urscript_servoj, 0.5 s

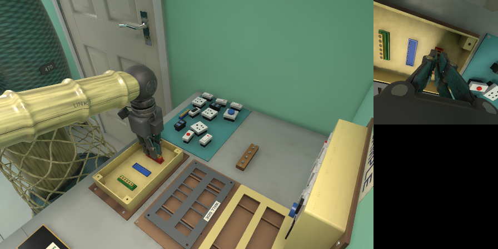R joints 100 40 72 118 -89 -76 -88, 627 -83 822, 0 -1 -100, 25 97 0, 7. Torso joints 561. Camera 924 -485 1321, -31 70 -64, 93 37 -4
servoj([1.7401, 0.6956, 1.2555, 2.0659, -1.5566, -1.3333, -1.5359])
rq_move(239)
set_torso([0.561])

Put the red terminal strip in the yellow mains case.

servoj([1.7312, 0.6910, 1.2426, 2.0620, -1.5705, -1.3195, -1.5334])
rq_move(254)
